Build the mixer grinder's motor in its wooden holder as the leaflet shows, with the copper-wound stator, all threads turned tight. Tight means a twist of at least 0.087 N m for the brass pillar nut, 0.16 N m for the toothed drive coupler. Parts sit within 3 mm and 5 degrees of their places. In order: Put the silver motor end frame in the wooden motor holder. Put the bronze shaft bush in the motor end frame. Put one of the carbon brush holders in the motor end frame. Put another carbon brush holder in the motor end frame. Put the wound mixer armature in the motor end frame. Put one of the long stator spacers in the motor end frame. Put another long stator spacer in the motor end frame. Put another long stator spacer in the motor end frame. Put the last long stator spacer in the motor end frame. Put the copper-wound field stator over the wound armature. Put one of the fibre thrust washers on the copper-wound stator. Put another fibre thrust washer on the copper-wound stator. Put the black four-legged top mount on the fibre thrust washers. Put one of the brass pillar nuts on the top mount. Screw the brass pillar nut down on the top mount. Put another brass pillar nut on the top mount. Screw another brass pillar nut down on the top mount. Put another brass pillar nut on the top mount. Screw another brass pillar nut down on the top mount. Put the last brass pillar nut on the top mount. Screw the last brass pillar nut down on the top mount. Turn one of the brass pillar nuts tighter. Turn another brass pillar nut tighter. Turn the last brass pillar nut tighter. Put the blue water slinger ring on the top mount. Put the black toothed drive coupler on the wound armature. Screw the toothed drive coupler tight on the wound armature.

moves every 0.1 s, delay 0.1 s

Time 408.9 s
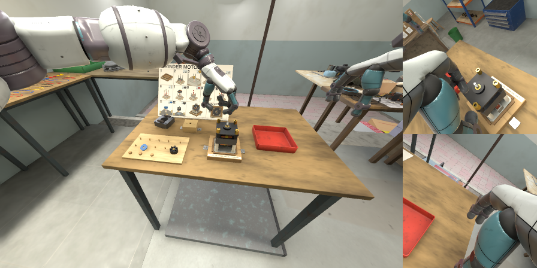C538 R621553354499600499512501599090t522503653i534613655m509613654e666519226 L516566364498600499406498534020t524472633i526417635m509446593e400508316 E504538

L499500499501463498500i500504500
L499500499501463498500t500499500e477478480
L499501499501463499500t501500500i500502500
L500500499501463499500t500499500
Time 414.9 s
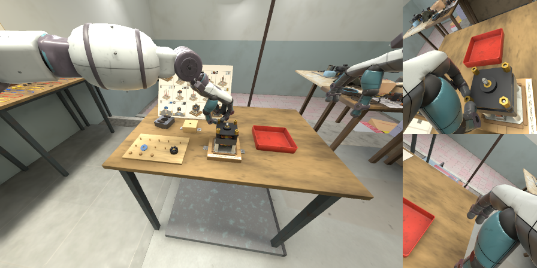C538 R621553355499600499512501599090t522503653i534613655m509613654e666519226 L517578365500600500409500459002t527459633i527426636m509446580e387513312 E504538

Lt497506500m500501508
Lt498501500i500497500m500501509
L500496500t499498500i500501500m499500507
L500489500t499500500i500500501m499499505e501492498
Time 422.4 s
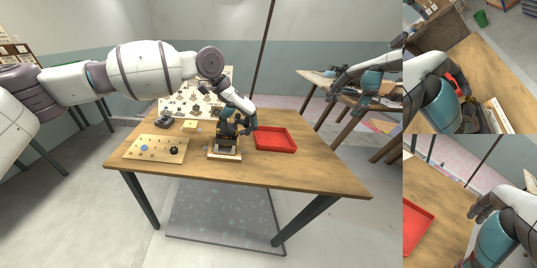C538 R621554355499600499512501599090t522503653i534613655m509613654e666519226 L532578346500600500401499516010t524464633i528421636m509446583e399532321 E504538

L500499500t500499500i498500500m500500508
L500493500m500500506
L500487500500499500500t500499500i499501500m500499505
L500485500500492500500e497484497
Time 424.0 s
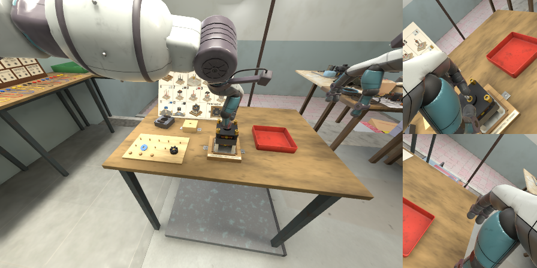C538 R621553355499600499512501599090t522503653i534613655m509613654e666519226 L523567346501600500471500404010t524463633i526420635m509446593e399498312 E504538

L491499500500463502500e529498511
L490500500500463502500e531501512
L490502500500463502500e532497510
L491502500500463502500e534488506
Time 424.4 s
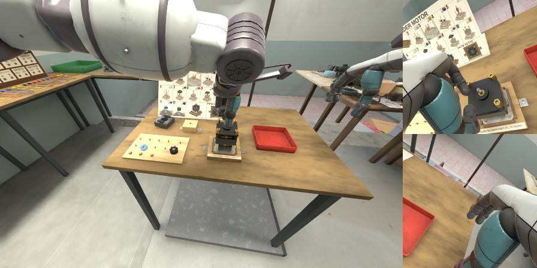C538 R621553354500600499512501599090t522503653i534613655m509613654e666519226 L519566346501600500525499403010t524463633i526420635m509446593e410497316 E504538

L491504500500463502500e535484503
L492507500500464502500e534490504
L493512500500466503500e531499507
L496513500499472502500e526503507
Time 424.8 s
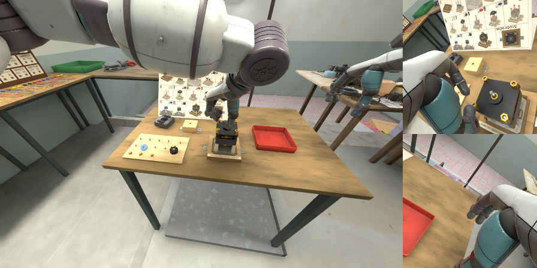C538 R621553354499600499512501599090t522503653i534613655m509613654e666519227 L515569346501600501570500428010t524463633i526420635m509446593e422493318 E504538

L498512500499480502500e521498503
L499508500499490501500e513495500
L500503499500497501500e506495499
Le502499500
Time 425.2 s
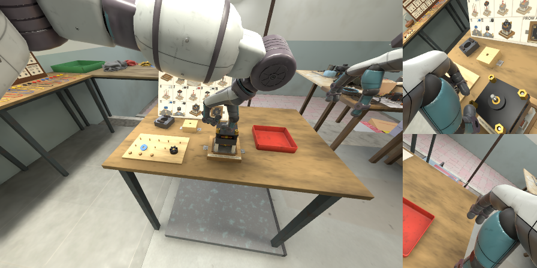C538 R621553355499600499512501599090t522503653i534613655m509613654e666519226 L514573346500600500582500443010t524463633i526420635m509446593e427492318 E504538

hold
hold
L500505500
L499510499499500500500
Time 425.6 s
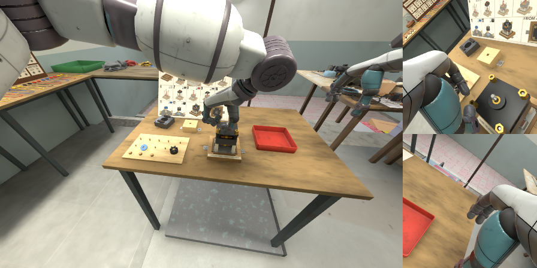C538 R621553354499600499512501599090t522503653i534613655m509613654e666519226 L514573346499600500582501442010t524463633i526420635m509446593e427493319 E504538

L499513499
L499512500
L500508500
hold
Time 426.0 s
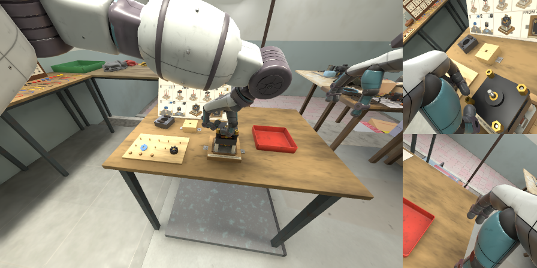C538 R621553354499600499512501599090t522503653i534613655m509613654e666519226 L514578346499600499582500442010t524463633i526420635m509446593e427495320 E504538

hold
Li500502500
Lt500496500i501505500
hold
Lt500496500i501505500
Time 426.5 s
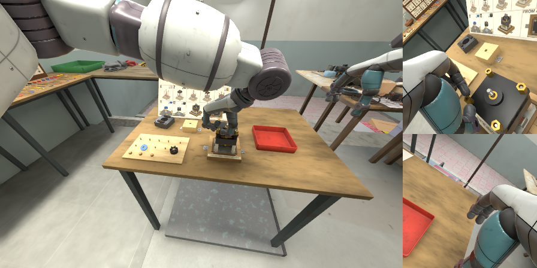C538 R621553354499600499512501599090t522503653i534613655m509613654e666519226 L514578346499600499582500442005t524461633i527424635m509446593e427495320 E504538

Lt500497500i500505500
Li500505500
Lt500497500i500505500
Lt500501500i500501500
Lt500495497i501506496m500500498
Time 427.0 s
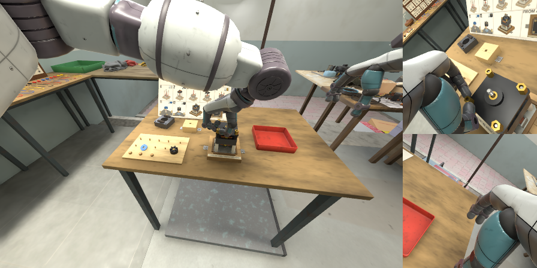C538 R621553354499600499512501599090t522503653i534613655m509613654e666519226 L514578346499600499582500442001t524459634i527429636m509446593e427495320 E504538

Lt501488494i502512493m500501496
L500500500500503500500t502483491i503516490
L500499500500516500500m500500496
L500499501500529500500t502484492i502517490m500500496e475496494
L500499502500537499500i496516491m500500496
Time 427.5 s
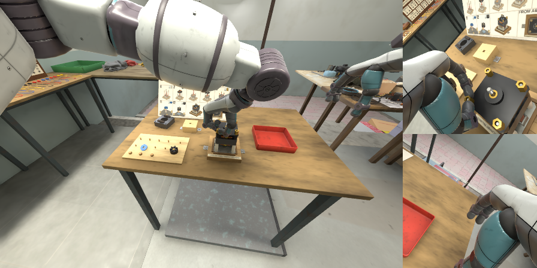C538 R621553354499600499512501599090t522503653i534613655m509613654e666519226 L514578346499600499572500431000t523456632i536431635m509446588e422495319 E504538

L499499501500539499500t504484493m500500496e461501490
L498499500500539499500i500517490m500500496
L498500500500537498500e457509489
L499500500500529498500m500500496
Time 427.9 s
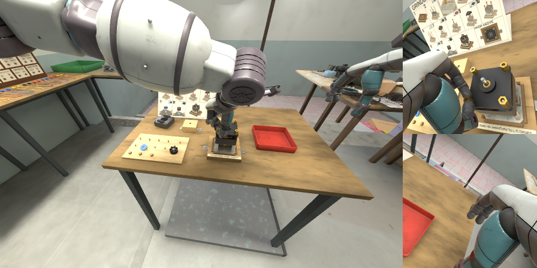C538 R621553354499600499512501599090t522503653i534613655m509613654e666519226 L514577347498600500525500403000t525456633i527429636m509446583e407496315 E504538

L499500500500519499500
L500500500499509499500
Lt500483491m500499498
hold
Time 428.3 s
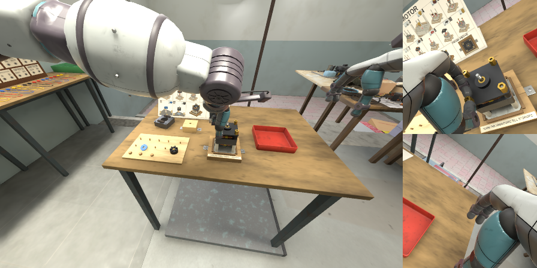C538 R621553354499600499512501599090t522503653i534613655m509613654e666519226 L514578347498600500502500400000t527457633i529429636m509446580e401498313 E504538

L500500499500501499500
hold
hold
Lt500487494i501514492
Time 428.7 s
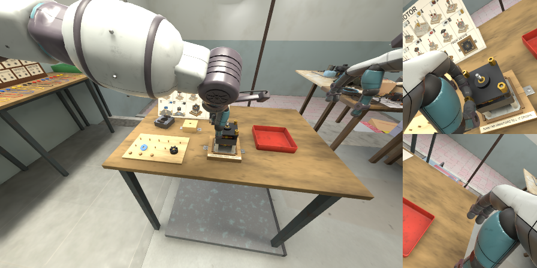C538 R621553354499600499512501599090t522503653i534613655m509613654e666519226 L514578347499600500501500400000t527457633i529429636m509445579e401499313 E504538

Lt500496498i500505497
Lt500501500i501500500
Li501500500
Lt500501500i501500500
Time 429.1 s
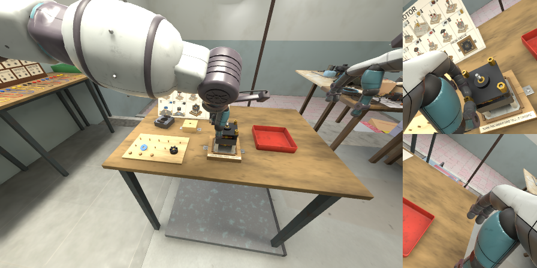C538 R621553354499600499512501599090t522503653i534613655m509613654e666519226 L514577347499600500501500400002t527458633i528427637m509445579e400499313 E504538

Lt500501500i500500499
Lt500503500i500498500
Lt499507500i499492499m500501504
Lt498506500i498492499m500501508
Lt498503500i498495499m500502509
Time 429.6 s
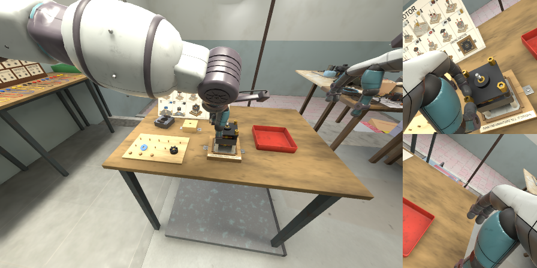C538 R621553354499600499512501599090t522503653i534613655m509613654e666519226 L514578347499600500501500400008t526463633i528422636m509446581e400499313 E504538

L500499500t499499500i499500499m500500508
L500493500t499498500m500499506
L500485501500498500500t499499500m500499505
L504476503500487500500e515493503
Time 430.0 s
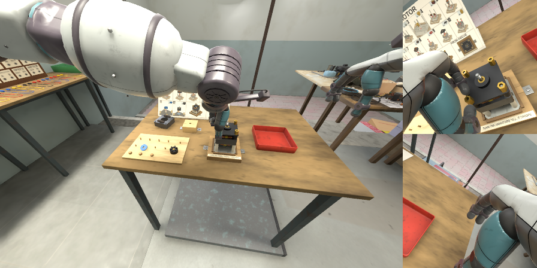C538 R621553354499600499512501599090t522503653i534613655m509613654e666519226 L514576347499600500501500400010t525463633i527420635m509446591e400497313 E504538

L509472506500475500500e532495510
L517479510500467501500e549492514
L521489513499463501500e560482510
L523495513499462502500e564483508
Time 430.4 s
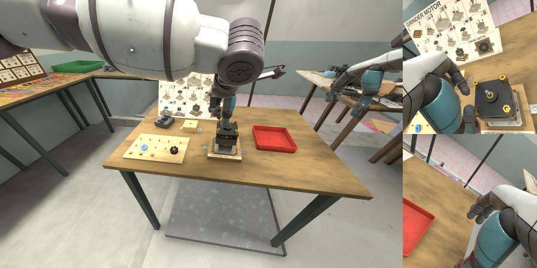C538 R621553355500600499512501599090t522503653i534613655m509613654e666519227 L518566350501600500538499407009t524463633i527420635m509446593e417494317 E504538

L522496513500461502500e562492508
L521498514501461502500e560500508
L521501514501462502500e556504506
L521508513500464501500e554502502
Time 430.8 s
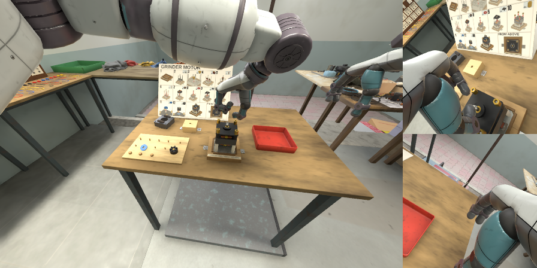C538 R621553355500600499512501599090t522503653i534613655m509613654e666519227 L527565356500600499582500442009t524463633i527420635m509446593e441493320 E504538

L519514512500467501500e551495496
L512516508500476501500e537496496
L505515503501486501500
L500510501501493500500
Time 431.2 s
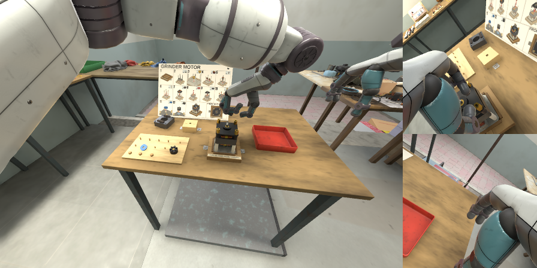C538 R621553354499600499512501599090t522503653i534613655m509613654e666519226 L533570360499600499598501480009t524463633i527420635m509446593e457492319 E504538

hold
hold
hold
hold
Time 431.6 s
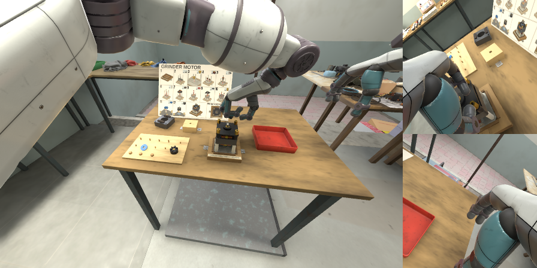C538 R621553354499600499512501599090t522503653i534613655m509613654e666519226 L533572360499600500599501484009t524463633i527420635m509446593e457493320 E504538

hold
L500506500
L500511499
L500514499
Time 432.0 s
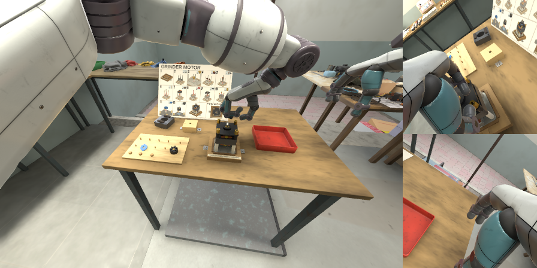C538 R621553355499600499512501599090t522503653i534613655m509613654e666519226 L534574360499600500599501484009t524463633i527420635m509446593e457494320 E504538

L500512500
L500508500
hold
hold
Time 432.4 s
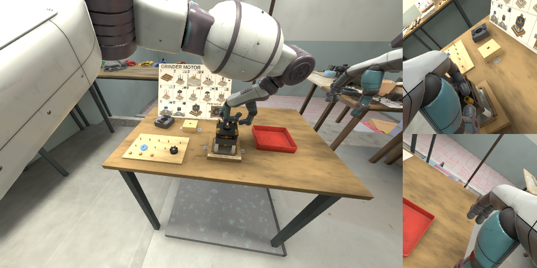C538 R621553354499600499512501599090t522503653i534613655m509613654e666519226 L533578359499600500599501484009t524463633i527420635m509446593e457496321 E504538

Li500501500
Lt500497500i500505500
hold
Lt500496500i500505501
Lt500497500i500505501
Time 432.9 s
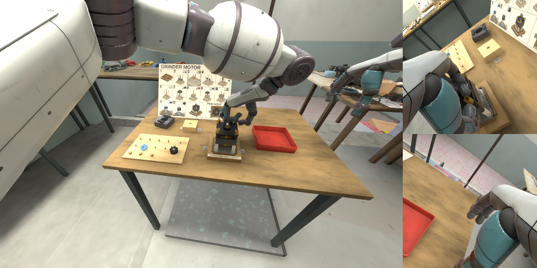C538 R621553354499600499512501599090t522503653i534613655m509613654e666519226 L533578359499600500599501484005t524461634i527425635m509446593e457496321 E504538

Lt500497500i501505500
Lt500497500i501506500
Lt500496499i500500499
Lt500498498i500504498
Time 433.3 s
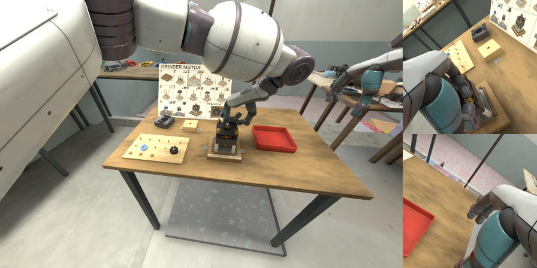C538 R621553354499600499512501599090t522503653i534613655m509613654e666519226 L533578360499600500599501484000t524458634i527429636m509446593e457496321 E504538

L501500500500501500500t501491495i502510494m500500497
L500500500t502486492i503516491m500501496
Lt502484492i503517490
L500499500500502500500i504518490m500500496
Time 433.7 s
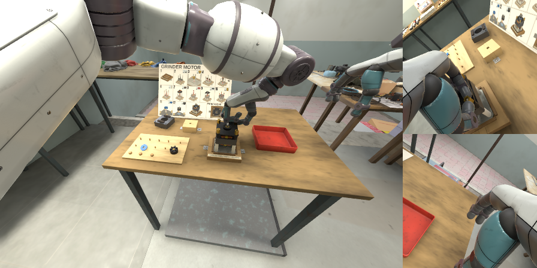C538 R621553354499600499512501599090t522503653i534613655m509613654e666519226 L533578359499600500599501483000t524456632i527430635m509446589e457496321 E504538

L500499500500515500500t502484492m500500496
L500499501500530499500t503484492m500500496e481489497
L499499500500537499500m500500496
L499499500500538499500e469488496
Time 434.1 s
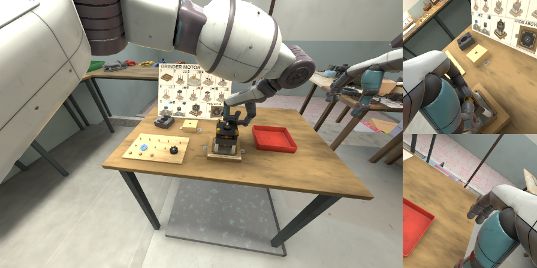C538 R621553354499600499512501599090t522503653i534613655m509613654e666519226 L533578360499600500587501450000t524456633i527430636m509446585e451493320 E504538

L499499501500538499500m500500496
L500499500500537499500e461504501
L500499500500529499500m500499497e464515505
L500500500500519499500
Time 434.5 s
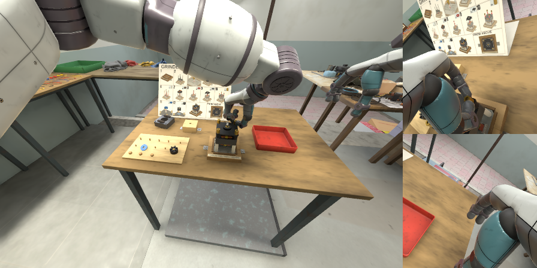C538 R621553354499600499512501599090t522503653i534613655m509613654e666519226 L533578360498600500552501415000t525456633i527429636m509446581e437494320 E504538

L500500500500510499500
Li504518489m500499498
hold
L501499499499500499500
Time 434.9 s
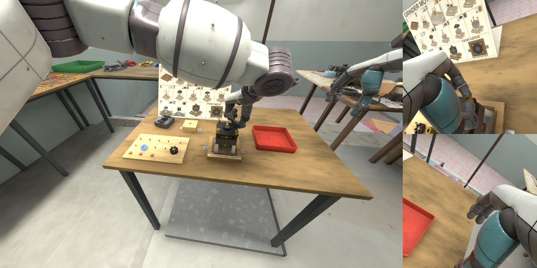C538 R621553355499600499512501599090t522503653i534613655m509613654e666519226 L532578360499600501545501410000t525456633i527429636m509444579e434495321 E504538

hold
L501500500499502500500
L500500500500515500500
L500499501500528499500
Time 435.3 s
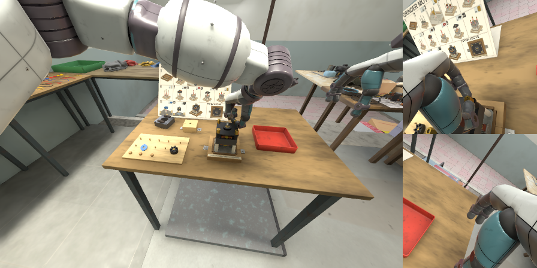C538 R621553355499600499512501599090t522503653i534613655m509613654e666519226 L532578361499600500537501407000t525456633i527429636m509444578e431496321 E504538

L500499500499527499500e471504497
L500499500499517499500
L501500499500508499500
hold
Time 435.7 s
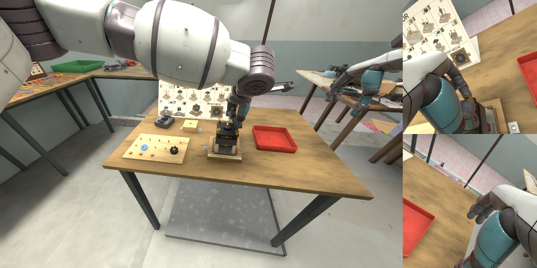C538 R621553355499600499512501599090t522503653i534613655m509613654e666519226 L532578361499600500512500401000t526456633i527429636m509444578e424497320 E504538

hold
hold
L501499500499514500500
L501499500499526500500e474508497
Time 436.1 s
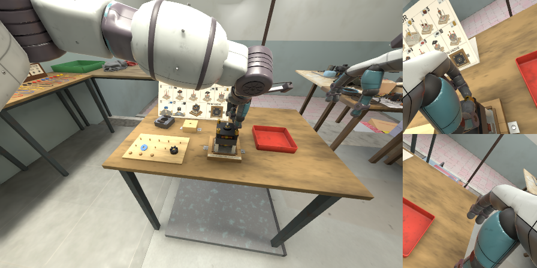C538 R621553355499600499512501599090t522503653i534613655m509613654e666519226 L532578361499600500503500400000t526456633i527429636m509444578e420498319 E504538

L500500500500521500500t500485492i504519488
hold
hold
hold
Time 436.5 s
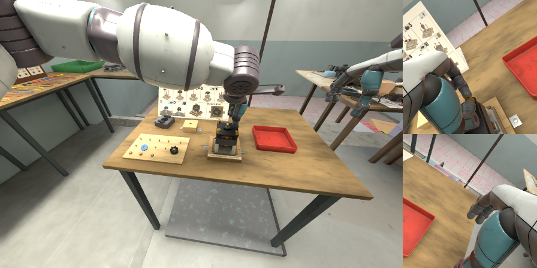C538 R621553355499600499512501599090t522503653i534613655m509613654e666519226 L532578361499600501485501401000t526456633i527429636m509444578e415499319 E504538

Lt499488494i503515491
Lt500496498i501505497
Lt500501500i501500500
Li500499500
Lt500501500
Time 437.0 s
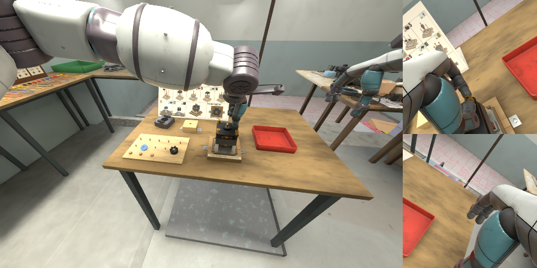C538 R621553355499600499512501599090t522503653i534613655m509613654e666519226 L532578361499600501485501401001t526457633i527427637m509444578e415499319 E504538

Li500500499
L500500500t500503500i500498499
Lt499507500i499493499m500501504
Lt499508500i499492498m500501507
L500500500t498504500i499495499m500499509
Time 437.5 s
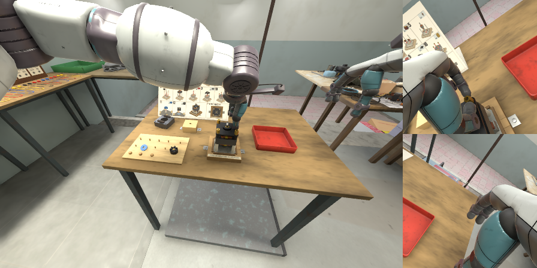C538 R621553355499600499512501599090t522503653i534613655m509613654e666519226 L532578361499600500485500401008t526462633i526422636m509445580e415500319 E504538

L500499500t499500500i500500499m500500508
L500493500t499498500i500502500m500500507
L499484500t500502500i500498500m500501505
L493476499500496499500t500507501i499493500
